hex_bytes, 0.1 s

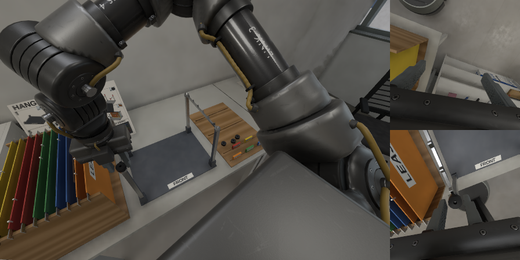R -207 367 211, 0 100 0, 93 0 36, 33. L -569 339 -70, 0 100 0, -79 0 -62, 110. Base. Head -38 47. Camera 642, 0 73 68, 100 0 0

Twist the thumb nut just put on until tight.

7FB8087FC800803568B43800800800800800800000800800800800800
